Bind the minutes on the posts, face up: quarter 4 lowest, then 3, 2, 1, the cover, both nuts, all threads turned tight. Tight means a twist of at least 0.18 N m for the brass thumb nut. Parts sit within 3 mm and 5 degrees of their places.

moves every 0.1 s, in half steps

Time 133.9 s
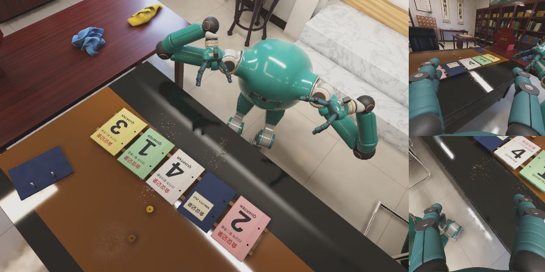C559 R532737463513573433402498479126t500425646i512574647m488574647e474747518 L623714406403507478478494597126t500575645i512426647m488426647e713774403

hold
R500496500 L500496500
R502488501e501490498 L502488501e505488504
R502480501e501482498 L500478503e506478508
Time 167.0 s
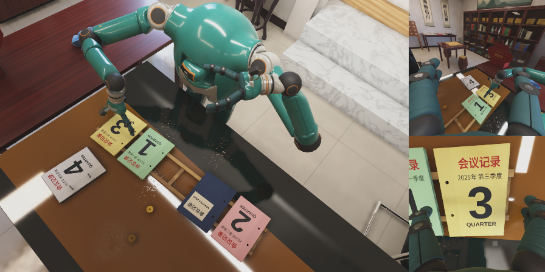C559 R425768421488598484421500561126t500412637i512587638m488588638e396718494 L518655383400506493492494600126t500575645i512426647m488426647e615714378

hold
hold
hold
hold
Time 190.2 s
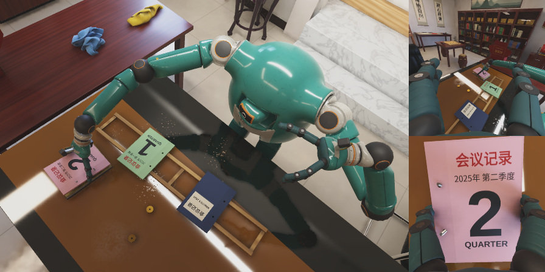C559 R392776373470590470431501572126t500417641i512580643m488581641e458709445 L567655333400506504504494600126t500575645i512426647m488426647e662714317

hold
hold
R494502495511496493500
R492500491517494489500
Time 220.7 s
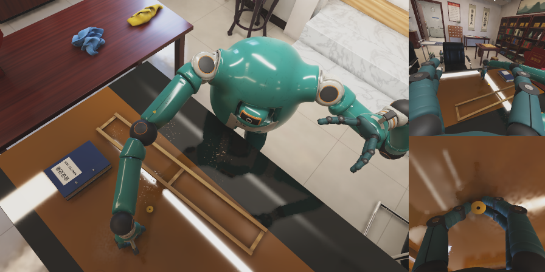C559 R454782302500600500415500448017t500483644i512516645m488519646e466708374 L605655341411506454454494589126t500575645i512426647m488426647e696714374

R500496503t500513495i500490497m500487496
R500488503t500512495i500492497m500488496
R499476502t500511496m500489497
R499466502t500510497i500493498
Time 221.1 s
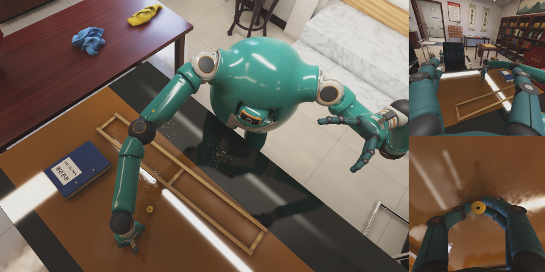C559 R454779303500600500415500448017t500483644i512516646m488519646e465707375 L605655341411506454454494589126t500575645i512426647m488426647e696714374

R491462508500498500500t500509497m500490497
R476462519500496500500i500494498
R456466536500494500500t500508497i500495499m500492498
R438468555500494500500i500496498
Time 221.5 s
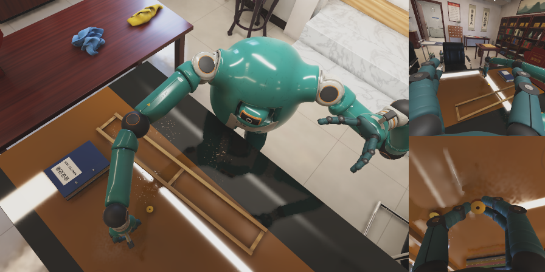C559 R449771307500600500416500446018t500482645i512516646m488518646e458702380 L605655341411506454454494589126t500575645i512426647m488426647e696714374

R421470572501492498500t500507498i500496499m500493498
R411472582501492498500t500506498i500497499
R403478588501494498500m500493498
R400482588500494500500t500505498m500494498
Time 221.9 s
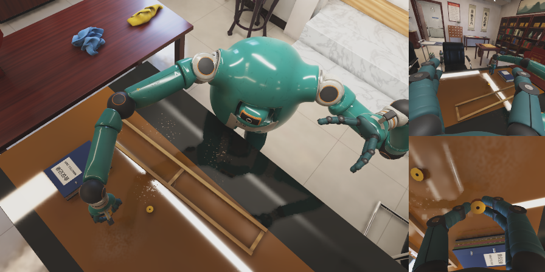C559 R430765324500600500419500441018t500482645i512517646m488519646e445697396 L605655341411506454454494589126t500575645i512426647m488426647e696714374

R401486587500492500500i500497499
R400488588501492498500
R402494585501492498500
R404498584500494500500
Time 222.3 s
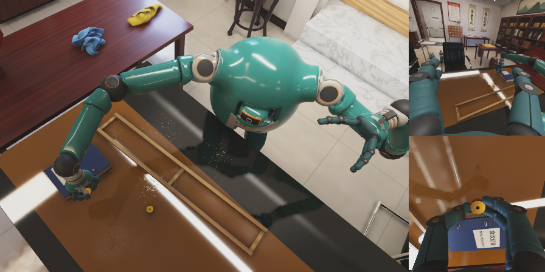C559 R408762343500600500423501436019t500482645i512517646m488519646e439693410 L605655341411506454454494589126t500575645i512426647m488426647e696714374

R417504574500494500500t500507498i500496499m500493498
R430508561500494500500
R451516543500494500500
R468520526500494503500
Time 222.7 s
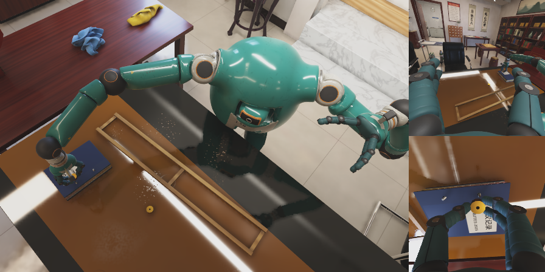C559 R393763357501600500426501433018t500482645i512516646m488519646e437693415 L605655341411506454454494589126t500575645i512426647m488426647e696714374

R484514513
hold
R500500500500500500500t500505498i500497499
Rm500494498
R503500497
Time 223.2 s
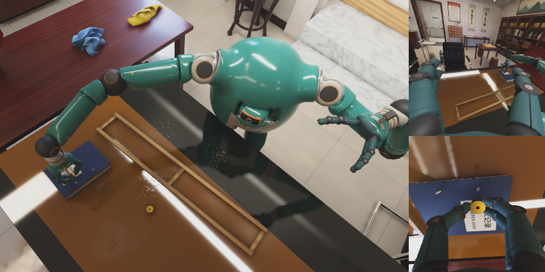C559 R391765359500600500427500432019t500481645i512516646m488519646e437694415 L605655341411506454454494589126t500575645i512426647m488426647e696714374

R506500492
R512502486
R514502483
R514502483502500501500
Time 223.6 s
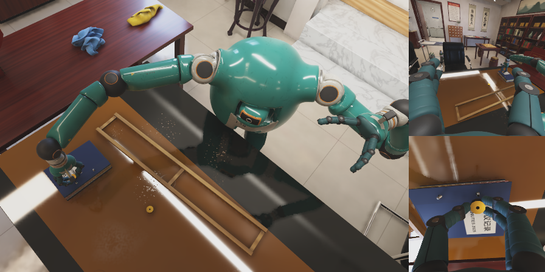C559 R393766356500600500427500432019t500481645i512516646m488518646e437694414 L605655341411506454454494589126t500575645i512426647m488426647e696714374

R513502485t500507498i500496499m500493498
R512502486
R506502492
R501506498t500506498
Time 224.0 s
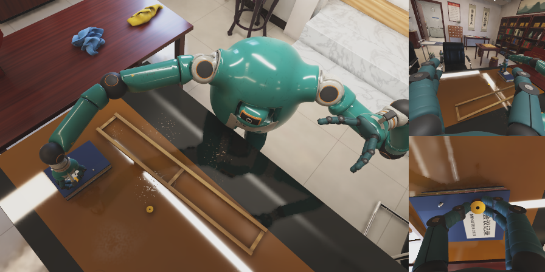C559 R395766353499600501427500432018t500482645i512516646m488518646e438694412 L605655341411506454454494589126t500575645i512426647m488426647e696714374

R500508500
R500508500t500505498i500497499m500494498
R500510500
R500512500t500505499
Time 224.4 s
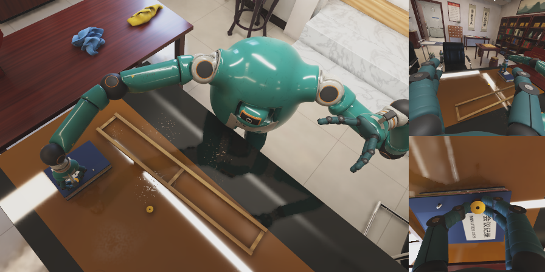C559 R395768353499600501427500432019t500481645i512516646m488519646e438695412 L605655341411506454454494589126t500575645i512426647m488426647e696714374

R500508500
R500504500
hold
Ri500498499
R500504500500508500500t500504499m500495499
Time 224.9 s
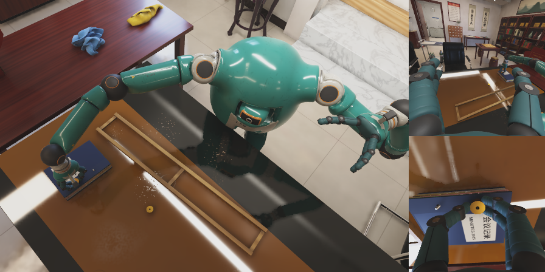C559 R395769353499600501427500432019t500481645i512516646m488518646e438696412 L605655341411506454454494589126t500575645i512426647m488426647e696714374

R500504500500546500500
R500504500500586500500i500499500
R500502500500606500500
R500502500500610500500
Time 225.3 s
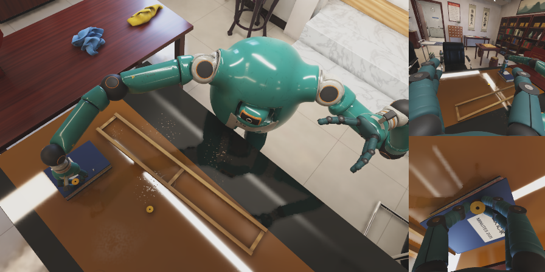C559 R395769353499600500402499478019t500481645i512516646m488519646e438696412 L605655341411506454454494589126t500575645i512426647m488426647e696714374

R500502500502612501500
R500502500502610501500
R500502500500610500500m500496499
R500502500500612500500t500503499
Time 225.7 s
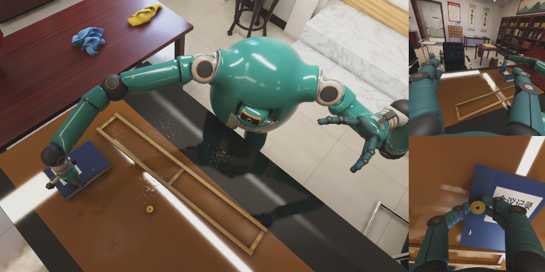C559 R395769353499600501418499557019t500481645i512517646m488519646e438696411 L605655341411506454454494589126t500575645i512426647m488426647e696714374

R499502502500612500500
R499502502500610500500
R499502502500610500500
R499502502500610500500
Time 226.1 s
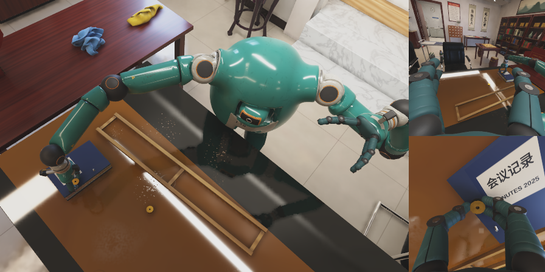C559 R394769353499600501487499599019t500481645i512517646m488518646e438696411 L605655341411506454454494589126t500575645i512426647m488426647e696714374

R499502502502610501500
R499502502502610501500
R499502502500610500500
R500502503500610500500e500492500
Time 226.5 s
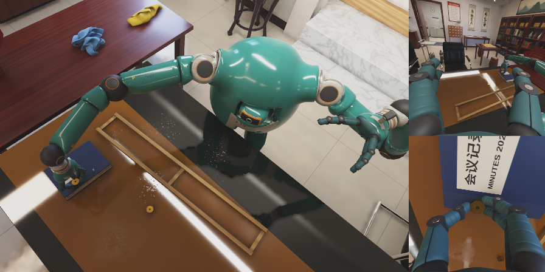C559 R394769353499600501564500577019t500481645i512517646m488518646e438696411 L605655341411506454454494589126t500575645i512426647m488426647e696714374

R500502503500610500500
R502502501500610500500
R502502501500610500500
R502502501502610501500
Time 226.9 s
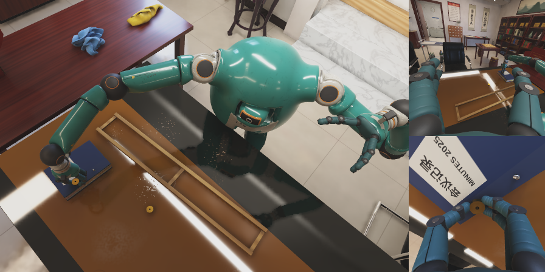C559 R394769353499600500600501505019t500481646i512516646m488518646e438694411 L605655341411506454454494589126t500575645i512426647m488426647e696714374

R502502501502610501500
R502502501500608500500
R502502501500610500500
R502502501500610500500
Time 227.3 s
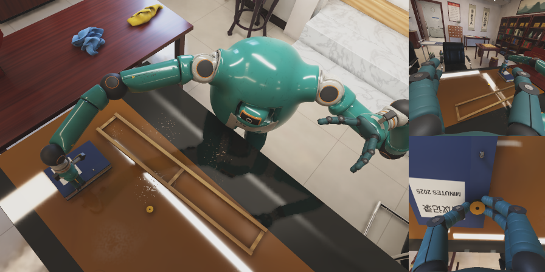C559 R394769354499600501572501430019t500481645i512516646m488518646e438694411 L605655341411506454454494589126t500575645i512426647m488426647e696714374

R502500501500610500500
R503500500500610500500
R501500498500610500500
R501500498500604500500
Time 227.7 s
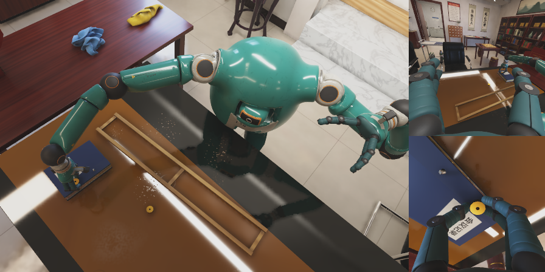C559 R395769354499600501497501400019t500481645i512516646m488518646e438693411 L605655341411506454454494589126t500575645i512426647m488426647e696714374

R500500500502564501500
R500500500502524501500t500502499i500501500m500498499
R500502500500504500500
Ri500499500
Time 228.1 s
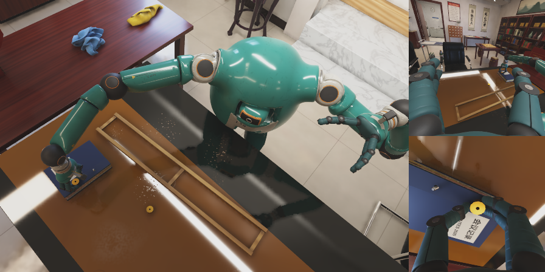C559 R395769353499600501469501405020t500481645i512517646m488519646e438693411 L605655341411506454454494589126t500575645i512426647m488426647e696714374

Ri500499500
R500500500500498500500t500501500m500499500
R500500500500494500500t500499500i500501500m500501500
R500500500500488500500t500498500i500502500m500502500
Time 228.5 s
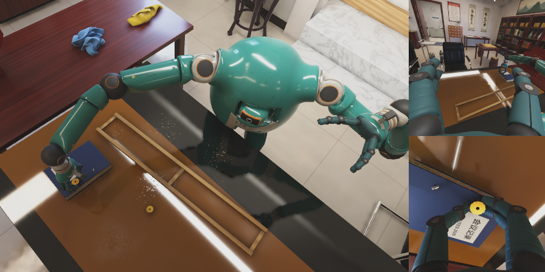C559 R395769353499600501471501404020t500480645i512517646m488519646e438693411 L605655341411506454454494589126t500575645i512426647m488426647e696714374

R500500500500476500500t500496500i500504500m500504500
R500500500500442500500t500496500i500504500m500504500
R499500502500408500500
R499500502500394500500i500503500m500501500
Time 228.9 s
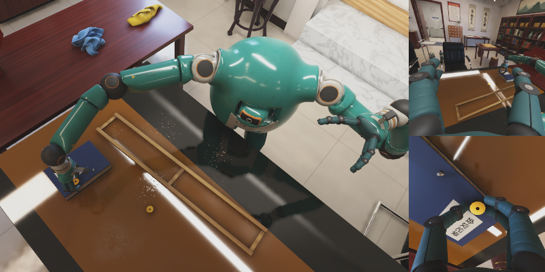C559 R395769354499600501512501401028t500476645i512521646m488523646e438694411 L605655341411506454454494589126t500575645i512426647m488426647e696714374

R499500502500392500500
R499500502501392498500
R498500499501390498500
R498500499498390499500
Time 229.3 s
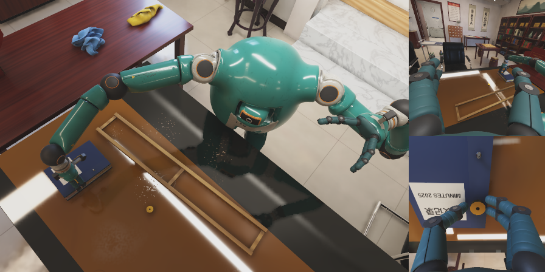C559 R394769354499600501581502441030t500476645i512523646m488523646e438694411 L605655341411506454454494589126t500575645i512426647m488426647e696714374

R498502499498392499500
R498500499500390500500
R500500497500390500500e501496496
R500500500500390500500
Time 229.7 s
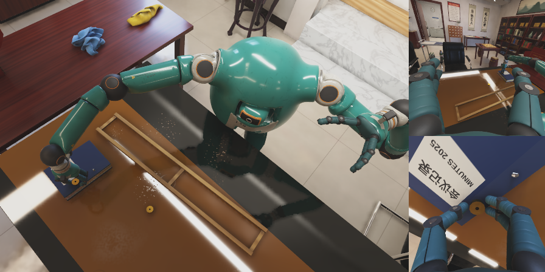C559 R394769354499600501598501520030t500476645i512523646m488523646e438695411 L605655341411506454454494589126t500575645i512426647m488426647e696714374

R498500499500392500500
R500500500500390500500
R501500498500390500500
R500500500500392500500
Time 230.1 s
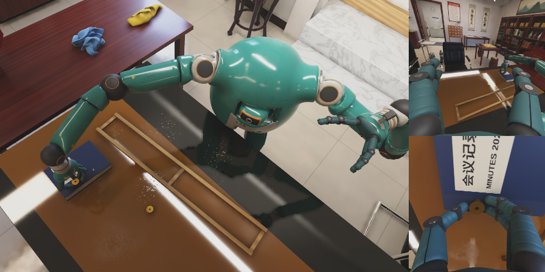C559 R394769353499600501553500585030t500476645i512523646m488523646e438695411 L605655341411506454454494589126t500575645i512426647m488426647e696714374

R501500498501390498500
R501500498501390498500
R500500497498390499500
R500500500498392499500
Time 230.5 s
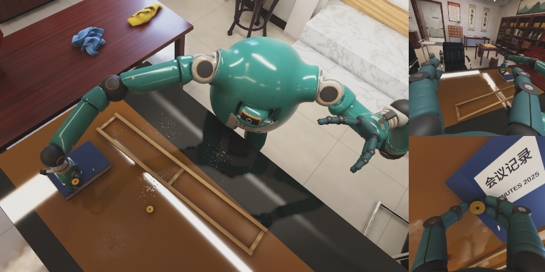C559 R394769353499600501474499596030t500476645i512523646m488523646e438696411 L605655341411506454454494589126t500575645i512426647m488426647e696714374

R502500501500390500500
R502500501500390500500
R500500500500392500500
R500500500500390500500
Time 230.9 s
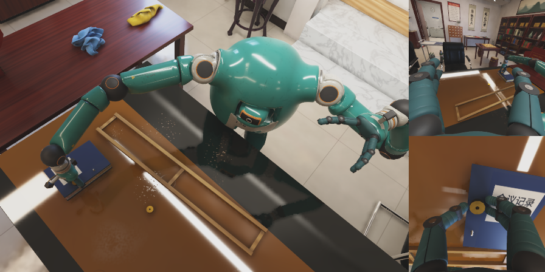C559 R395769353499600501411499546030t500476645i512523646m488523646e438696411 L605655341411506454454494589126t500575645i512426647m488426647e696714374

R503500500500392500500
R502500501501392498500
R502500501501390498500
R500500500498390499500
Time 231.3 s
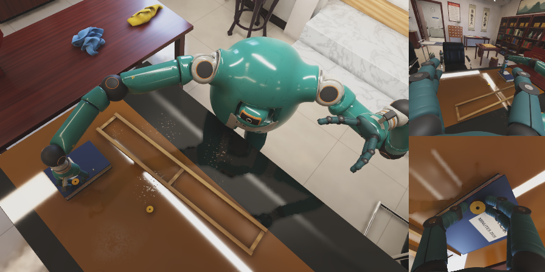C559 R395769353499600501406500466030t500476645i512523646m488523646e438696412 L605655341411506454454494589126t500575645i512426647m488426647e696714374

R499500502498398499500
R499500502500436500500
R500500500500478500500
hold
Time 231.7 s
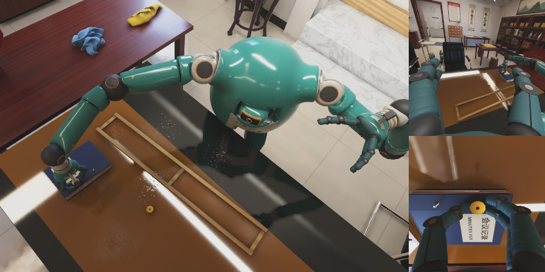C559 R395769353499600501433500426030t500476645i512523646m488523646e438697412 L605655341411506454454494589126t500575645i512426647m488426647e696714374

hold
Rt500504500i500497500m500497500
Rt500505500i500496500m500496500
Rt500505500
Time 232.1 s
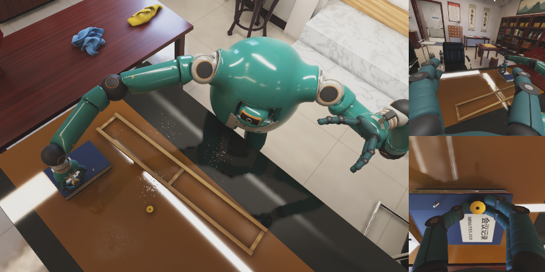C559 R395769353499600501433500426024t500479645i512520646m488520646e438697412 L605655341411506454454494589126t500575645i512426647m488426647e696714374

Rt500504500i500496500m500496500
Rt500501500i500499501m500499501
Rt500509497i500495499m500495499
Rt500517493i500489496m500488496
Rt500520491i500486494m500485494
R500500500500508500500t500517493i500489496m500487495
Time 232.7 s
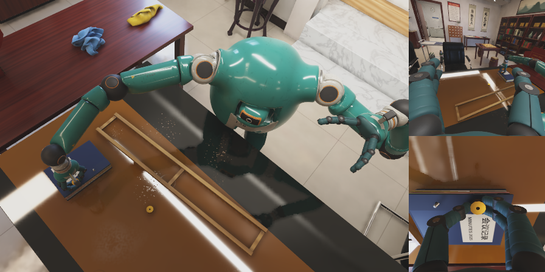C559 R395769354499600501432500426018t500482645i512517646m488518646e438697412 L605655341411506454454494589126t500575645i512426647m488426647e696714374

R500500500500546500500t500517493i500489496m500487495
R500500497500586500500i500490497
R500498497502606501500t500516494
R498498499502612501500
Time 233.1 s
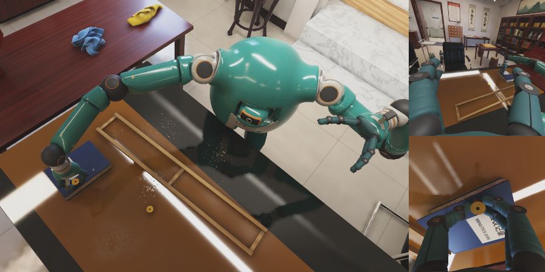C559 R395769353499600501404499472018t500482645i512516646m488518646e438697412 L605655341411506454454494589126t500575645i512426647m488426647e696714374

R498500499500612500500i500491497m500488496e503492497
R500500500499612502500t500515494
R500500500499612502500i500492497
R499500502500610500500t500514495m500489496
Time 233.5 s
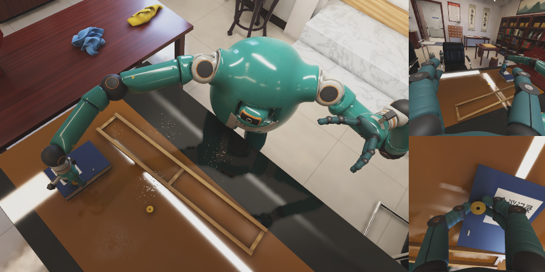C559 R395769353499600500415499553018t500482645i512517646m488518646e438695411 L605655341411506454454494589126t500575645i512426647m488426647e696714374

R499500502500610500500t500513495
R499500502502612501500i500492497
R499500502500612500500
R499500502500612500500t500513495
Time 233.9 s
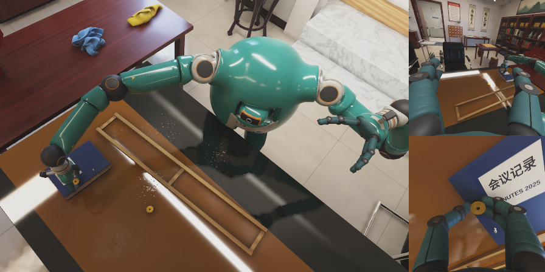C559 R394769353499600501482499598018t500482645i512517646m488518646e438695411 L605655341411506454454494589126t500575645i512426647m488426647e696714374

R500500503500612500500i500493497
R502500501500610500500
R502500501500612500500
R502500501500612500500
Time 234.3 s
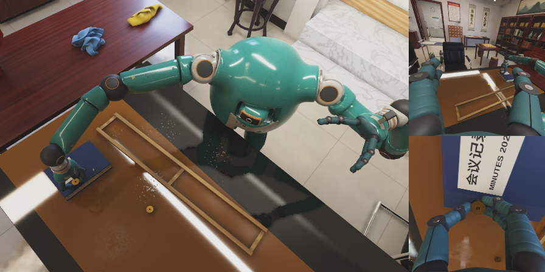C559 R394769353499600500561500579018t500482645i512517646m488518646e438695411 L605655341411506454454494589126t500575645i512426647m488426647e696714374

R502500501500610500500
R502500501501610498500
R502500501501612498500
R503500500500612500500
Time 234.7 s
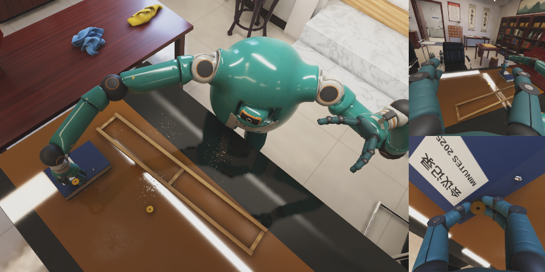C559 R394769353499600501600501508018t500482645i512517646m488518646e439695411 L605655341411506454454494589126t500575645i512426647m488426647e696714374

R503500500502612501500
R503500500500610500500
R503500500500612500500
R503500500500612500500
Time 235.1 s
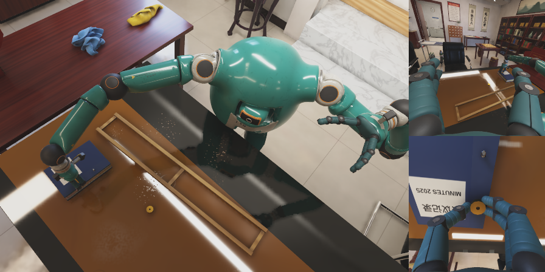C559 R394769354499600501573501431018t500482645i512517646m488518646e438694411 L605655341411506454454494589126t500575645i512426647m488426647e696714374

R503500500500612500500
R501500498500612500500
R501500498500612500500
R501500498500604500500e501490496
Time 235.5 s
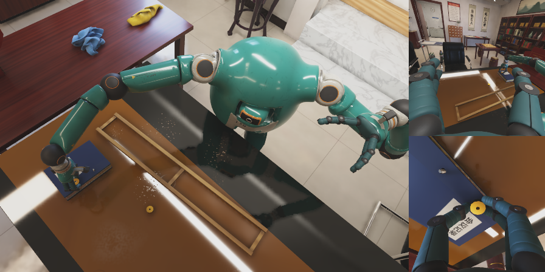C559 R395769354499600501498501400018t500482645i512517646m488518646e438694411 L605655341411506454454494589126t500575645i512426647m488426647e696714374

R501500498500566500500
hold
R500500500500504500500
hold
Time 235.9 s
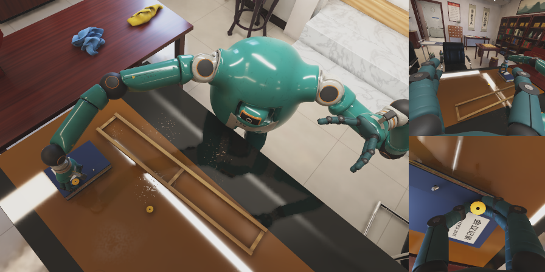C559 R395769354499600501469501405018t500482645i512517646m488518646e438693411 L605655341411506454454494589126t500575645i512426647m488426647e696714374

hold
R500500500500498500500t500511496i500495499m500491497
R500500500500494500500t500504499i500498500m500497499
R498500499500488500500t500499500i500501500m500501500
R498500499500476500500t500498500i500502500m500502500
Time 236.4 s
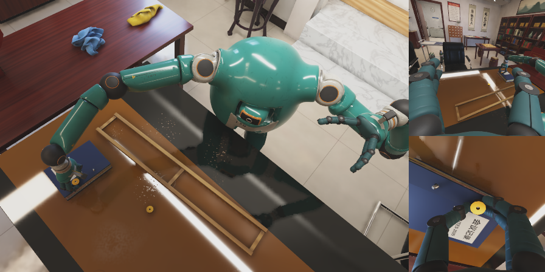C559 R395769354499600501473501404020t500481646i512518646m488519646e438693411 L605655341411506454454494589126t500575645i512426647m488426647e696714374

R498500499500442500500t500497500i500503500m500503500
R499500502500408500500t500497500i500504500m500504500
R499502502500392500500i500502500m500502500
R497500500500392500500t500498500i500502500m500501500
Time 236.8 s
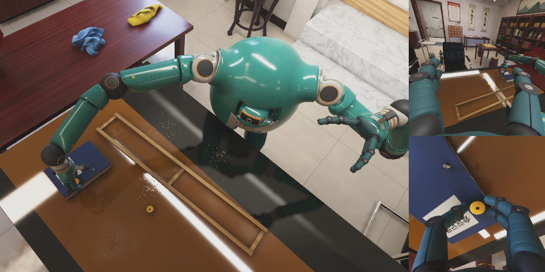C559 R395769354499600501532501405027t500477646i512521646m488522646e438693411 L605655341411506454454494589126t500575645i512426647m488426647e696714374

R498500499500390500500t500498500
R498502499501390498500m500501500
R500502500501390498500i500501500
R498500499498390499500i500501500
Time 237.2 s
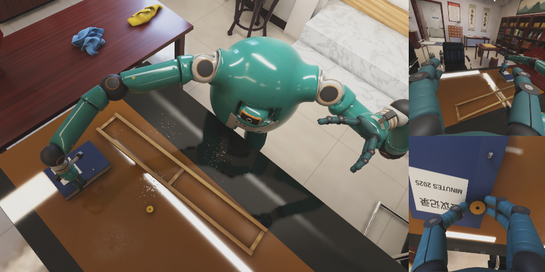C559 R394769354499600501591501459029t500476646i512522646m488523646e439694411 L605655341411506454454494589126t500575645i512426647m488426647e696714374

R498500499498390499500
R498500499500392500500
R500500497500390500500
R500500497500390500500
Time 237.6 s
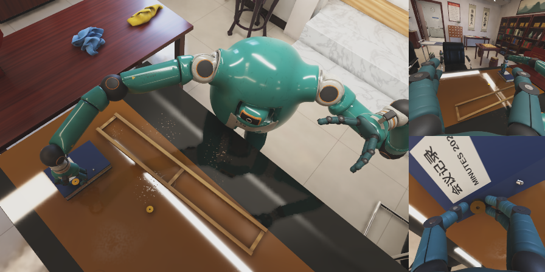C559 R394769353499600501592501539030t500476646i512523646m488523646e439695410 L605655341411506454454494589126t500575645i512426647m488426647e696714374

R501500498500390500500
R501500498500390500500
R501500498500392500500
R501500498500390500500
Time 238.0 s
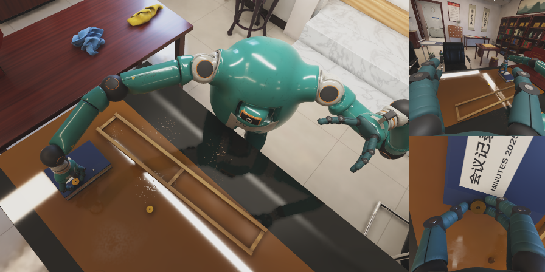C559 R394769353499600501535500594030t500476646i512523646m488523646e439696411 L605655341411506454454494589126t500575645i512426647m488426647e696714374

R501500498501390498500
R501500498501390498500
R501500498500390500500
R502502501498390499500
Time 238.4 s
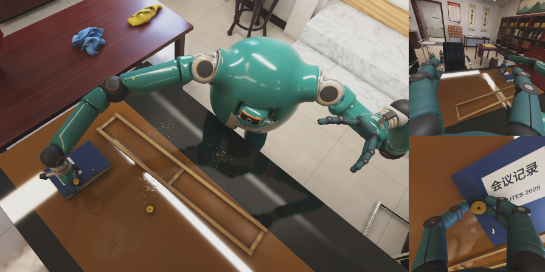C559 R395769352499600501454498589030t500476646i512523646m488523646e439696410 L605655341411506454454494589126t500575645i512426647m488426647e696714374

R502500501498392499500
R502500501500392500500
R502500501500390500500i500501500
R500500503500392500500
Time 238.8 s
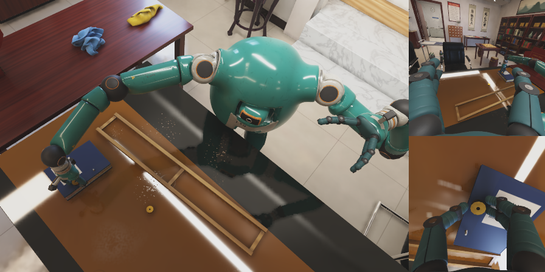C559 R395769353499600501404499527030t500476646i512523646m488523646e438696411 L605655341411506454454494589126t500575645i512426647m488426647e696714374

R499500502500390500500
R499500502501392498500
R502502501501392498500
R500500500500398500500
